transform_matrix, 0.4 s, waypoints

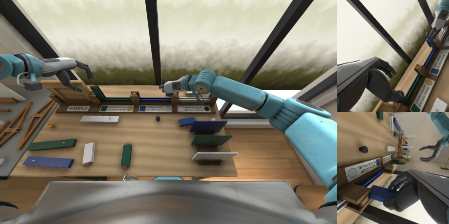R 571 -6 152, 74 14 -66, -17 98 2, 30, tips 16 24 124, 24 66 126, 6 71 126. L 483 337 263, 19 -8 -98, -91 37 -20, 49, tips 15 -14 124, 24 -79 125, 7 -79 125. Base. Head 0 56. Camera 132 0 571, 56 0 -83, 0 -100 0
right matrix: -0.652 -0.173 0.738 0.571 -0.100 0.985 0.142 -0.006 -0.751 0.019 -0.660 0.152; gripper: 0.030; thumb: 0.016 0.024 0.124; index: 0.024 0.066 0.126; middle: 0.006 0.071 0.126
left matrix: -0.379 -0.906 0.186 0.483 -0.925 0.371 -0.077 0.337 0.001 -0.202 -0.979 0.263; gripper: 0.049; thumb: 0.015 -0.014 0.124; index: 0.024 -0.079 0.125; middle: 0.007 -0.079 0.125
base: 0.000 0.000 0.000
head: 0.000 0.978

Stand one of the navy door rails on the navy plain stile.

right matrix: -0.660 -0.164 0.733 0.570 -0.103 0.986 0.127 -0.010 -0.744 0.008 -0.668 0.129; gripper: 0.015; thumb: 0.017 0.039 0.121; index: 0.023 0.062 0.125; middle: 0.006 0.061 0.122
left matrix: -0.379 -0.906 0.186 0.482 -0.925 0.371 -0.077 0.337 0.001 -0.202 -0.979 0.263; gripper: 0.050
